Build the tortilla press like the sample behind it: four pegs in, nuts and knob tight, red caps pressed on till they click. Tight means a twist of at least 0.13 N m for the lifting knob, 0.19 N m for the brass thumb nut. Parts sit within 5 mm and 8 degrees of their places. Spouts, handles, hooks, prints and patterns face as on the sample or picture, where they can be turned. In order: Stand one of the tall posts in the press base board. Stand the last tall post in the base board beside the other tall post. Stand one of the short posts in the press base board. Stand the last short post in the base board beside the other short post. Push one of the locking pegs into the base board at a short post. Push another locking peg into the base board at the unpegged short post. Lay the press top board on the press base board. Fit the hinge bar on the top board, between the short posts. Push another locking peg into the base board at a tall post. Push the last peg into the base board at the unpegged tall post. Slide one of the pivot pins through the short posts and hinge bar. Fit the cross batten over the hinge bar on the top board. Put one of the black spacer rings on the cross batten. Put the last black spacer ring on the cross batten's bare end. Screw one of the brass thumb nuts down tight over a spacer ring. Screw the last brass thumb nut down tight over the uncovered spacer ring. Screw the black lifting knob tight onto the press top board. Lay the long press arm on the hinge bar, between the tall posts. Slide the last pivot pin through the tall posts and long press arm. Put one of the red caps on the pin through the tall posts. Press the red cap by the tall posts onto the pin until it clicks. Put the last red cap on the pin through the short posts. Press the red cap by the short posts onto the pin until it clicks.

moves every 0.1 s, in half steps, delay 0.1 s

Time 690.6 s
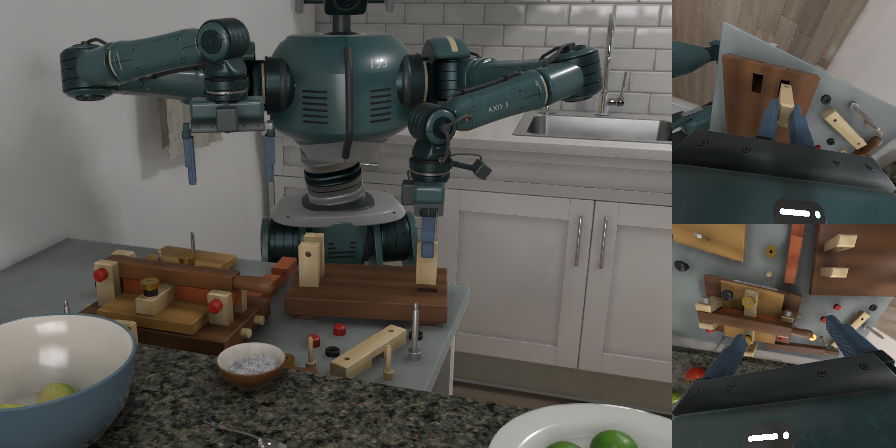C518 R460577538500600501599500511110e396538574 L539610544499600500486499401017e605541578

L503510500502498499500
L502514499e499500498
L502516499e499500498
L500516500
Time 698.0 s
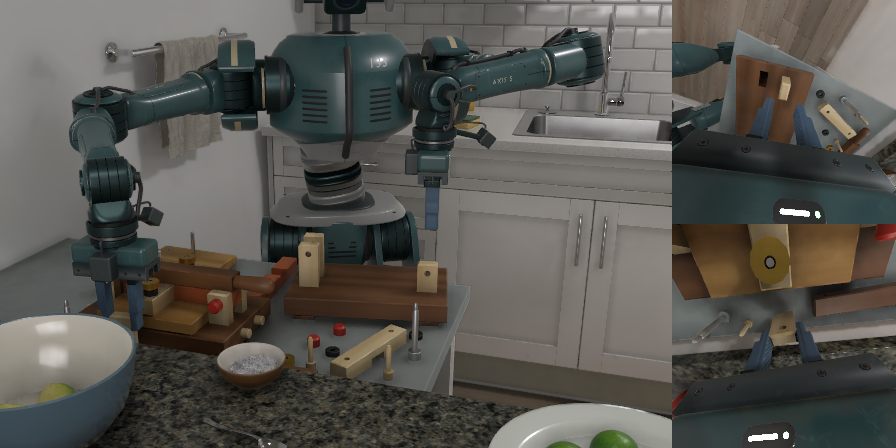C518 R424618497500600500598500479033e401556568 L541597544500600501486501401030e606535580

R543408522 L543500507e531496526
R562416533 L545498505e532498528
R578432540500498500500 L546500507e534504530
R589444545 L546500507e531504529
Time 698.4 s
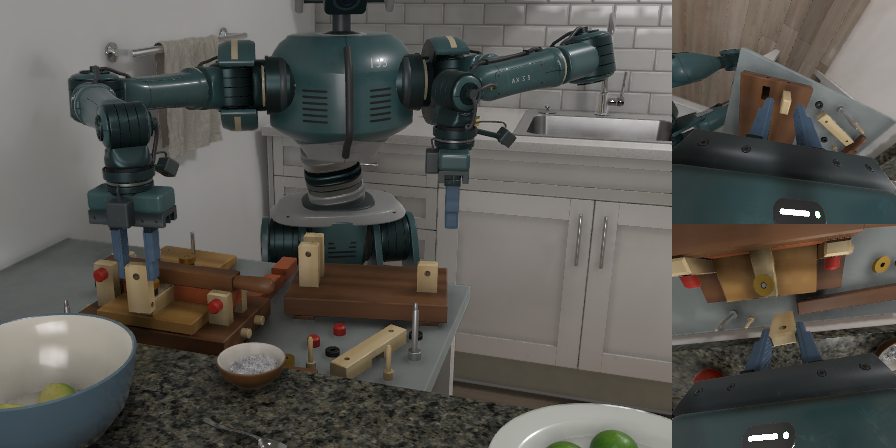C518 R432600501500600500598500479033e399547569 L550597546500600500486500401030e613535586

R597458548 L546500507
R598468550502498499500 L546500507
R598476550502496499500 L546500507
R601482550 L546500507
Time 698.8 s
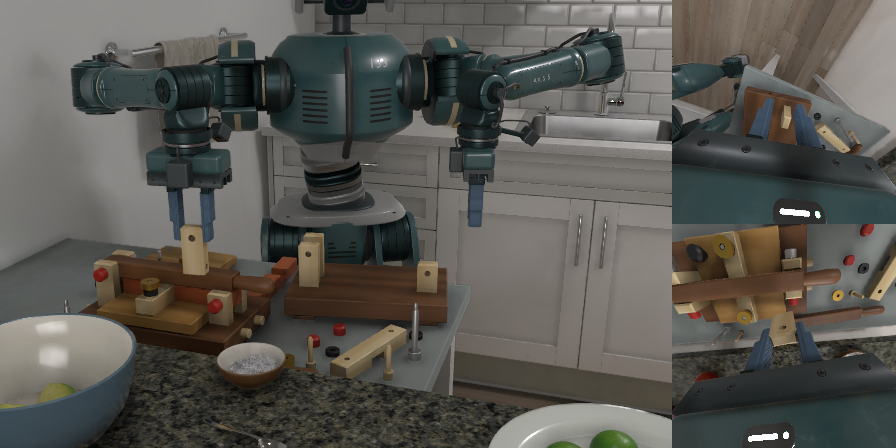C518 R452590511500600500598500481033e402543567 L560597547500600500487500401030e619536592

R602488552500498500500 L545500505498500501500
R603492553500498500500 L547500504
R603496553 L548500506
R604498551502498499500e560488473 L546500507
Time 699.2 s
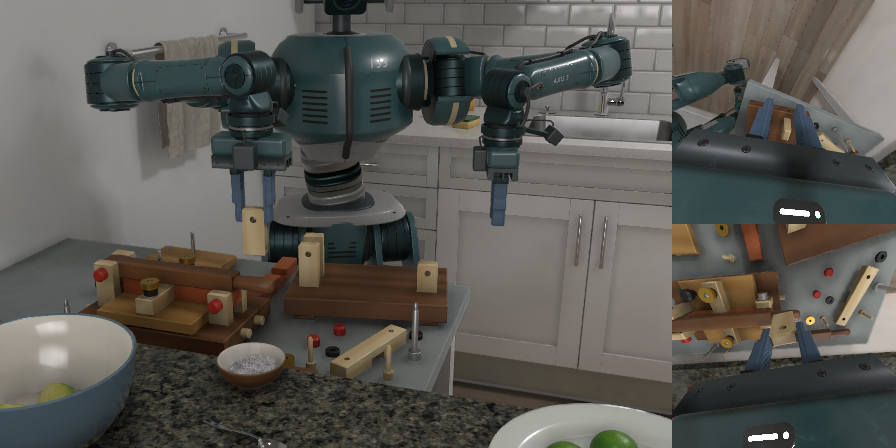C518 R473587522500600500598500482033e410541562 L569597548499600500486500401030e625538599

R602500552e564486475 L546502507
R602500552500496500500 L546500507
R602504552 L546500507
R602506552 L545500505e516498533
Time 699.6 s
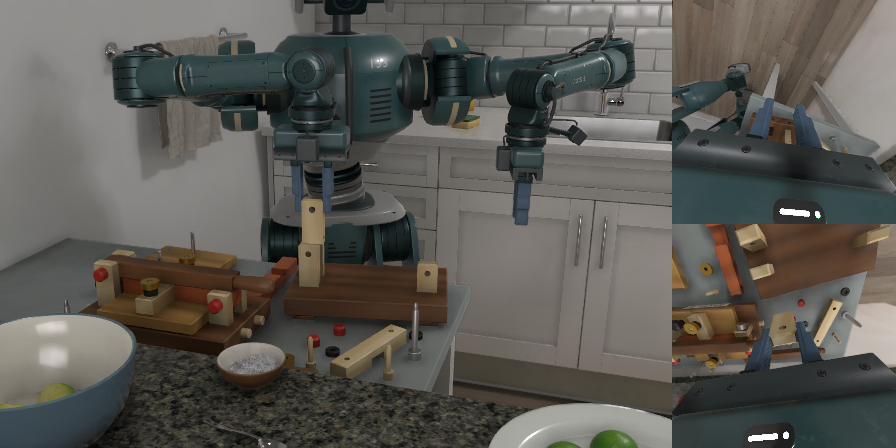C518 R495587533499600500599501484033e424539557 L579597550499600500486500401030e629540606

R601512550500498497500 L545500505499500498500e515500532
R601516550 L545498505
R599524552500498500500 L546500507
R598532550500498500500 L546500507
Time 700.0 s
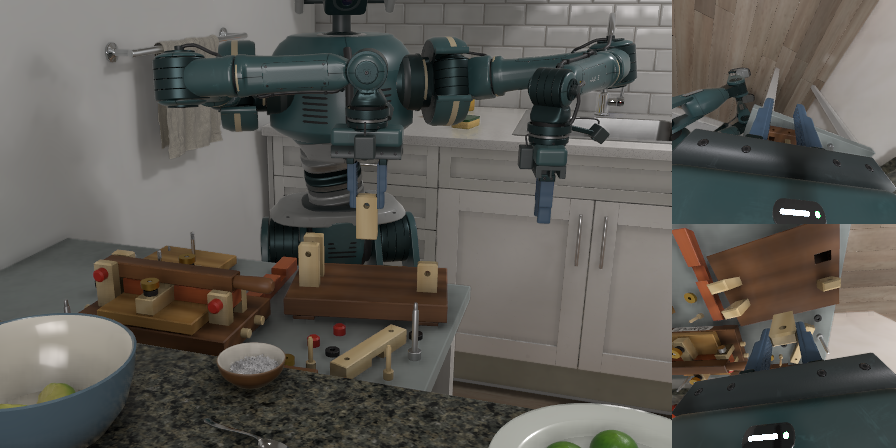C518 R517589544500600500599500485033e442539553 L589597551500600499486499401030e633540612

R593546546 L546500507
R582558542 L545500505
R559564530 L539500505
R538564519 L532500505
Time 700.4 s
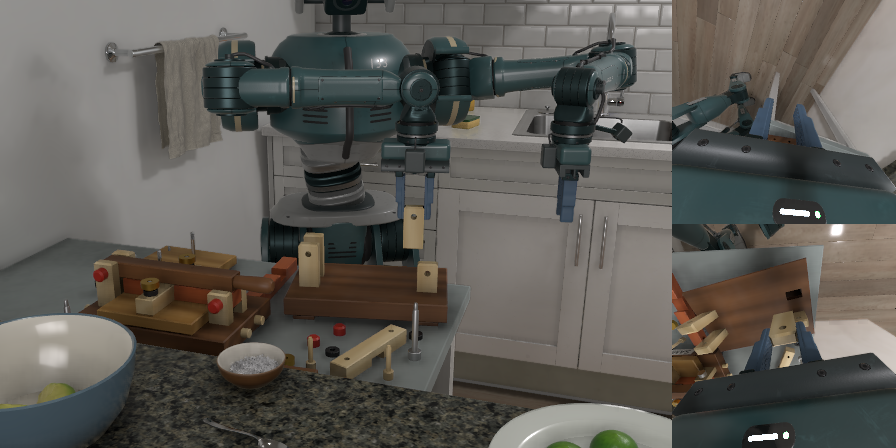C518 R536598553500600500599500486033e461543553 L599597552500600499486499401030e635542618

R517550509 L521500504
R505532503 L512500503
R500516500 L506500501
R500506500 L503500500
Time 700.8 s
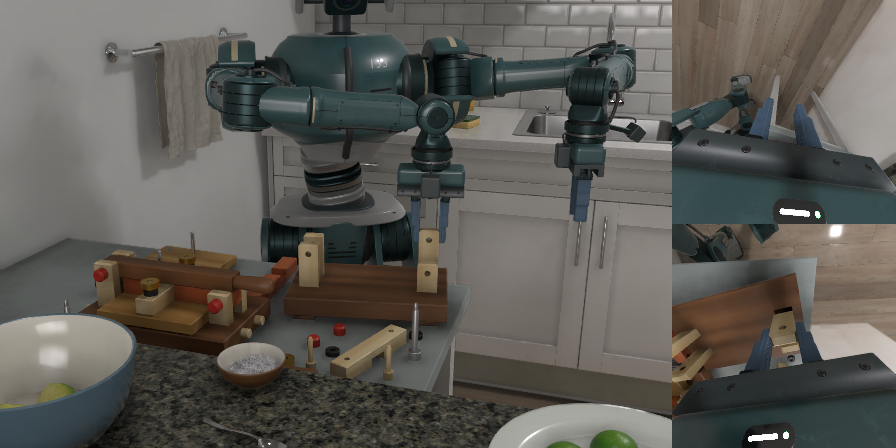C518 R541609556500600500599500486033e466548554 L604597553500600499486499401030e636543621

L502500499
hold
R500500500
hold
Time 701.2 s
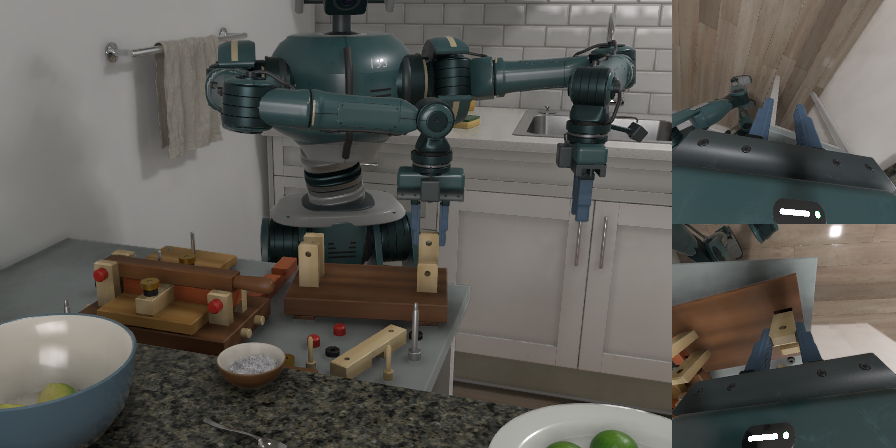C518 R541610556500600500599500486033e466549554 L604597553500600499486499401030e636544621

hold
R500502500500498500500
R500506500
R500510500
R498514501
R498516501
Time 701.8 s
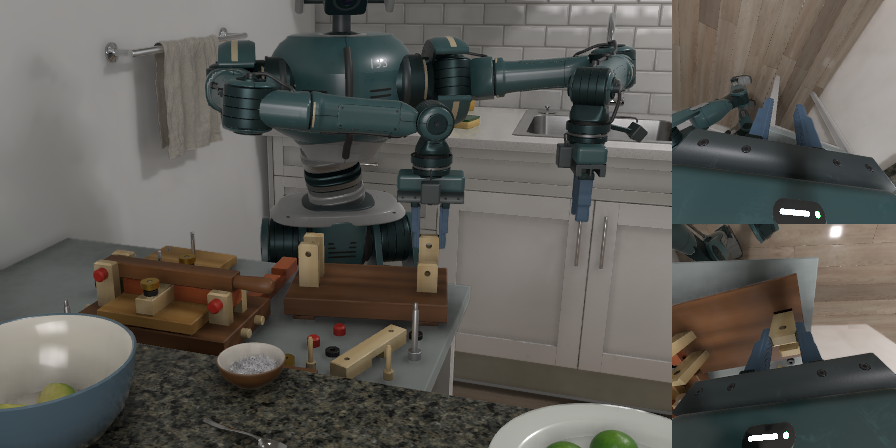C518 R541611556500600500599500487033e466550554 L604597553500600499486499401030e636543621

R500516500
R500514500
R500512500
R500512500
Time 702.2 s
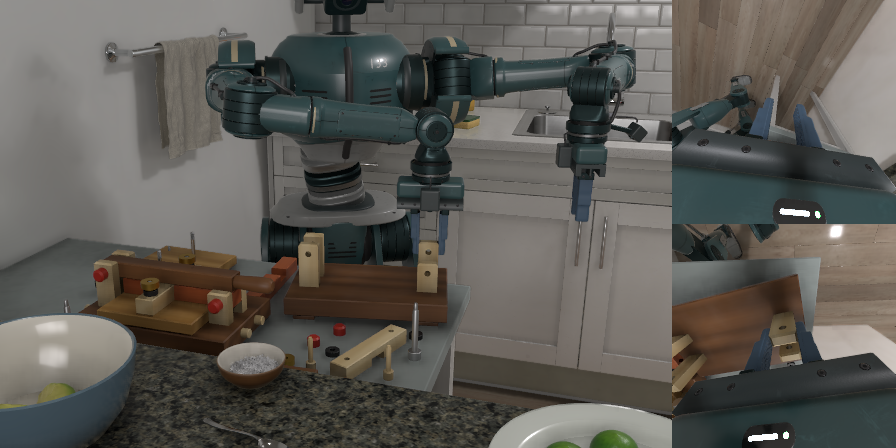C518 R541614556500600500599500487033e466551554 L604597553500600499486499401030e636543621

R500510500
R500508500
hold
hold
hold
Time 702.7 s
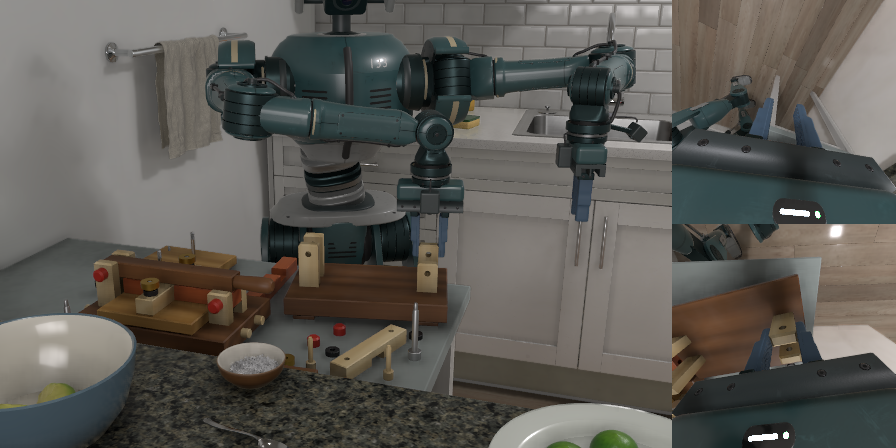C518 R541615556500600500599500487033e466552554 L604597553500600499486499401030e636543621

R500516500
R500528500
R498534501
R498530501
R498522501
